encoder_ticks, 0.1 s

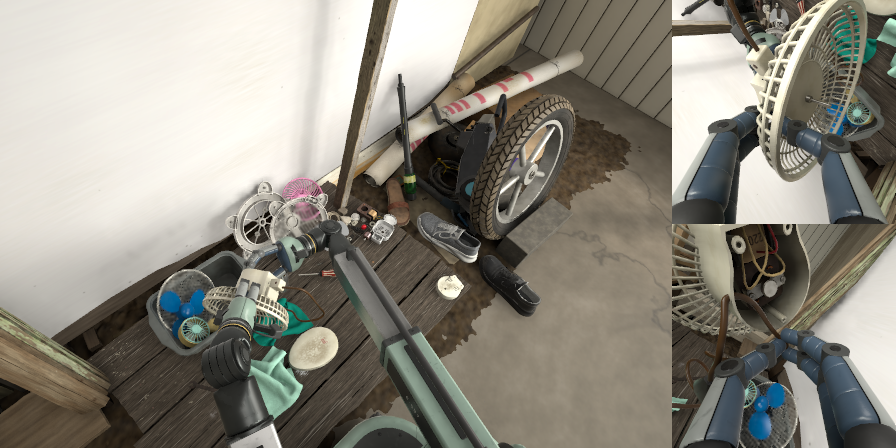R joints 19 77 243 95 -104 -53, 688 -144 417, 11 98 13, 73 -17 66, 0, tips 0 -6 145, 12 4 146, -12 4 147. L joints -17 108 39 20 -62 -44, 609 -83 508, 57 -50 -65, -25 65 -72, 0, tips 0 -1 140, 12 -13 147, -12 -14 146. Torso joints 19. Camera 250 83 1340, 36 -43 -82, -68 -72 8
2268,2929,243,3128,863,1448,0,0,-6,145,12,4,146,-12,4,147,1850,3271,39,2276,1343,1544,0,0,-1,140,12,-13,147,-12,-14,146,19

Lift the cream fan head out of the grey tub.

2272,2935,239,3113,872,1439,0,0,29,120,12,-24,129,-12,-26,128,1851,3272,38,2282,1347,1542,0,0,-21,128,12,9,136,-12,16,125,20
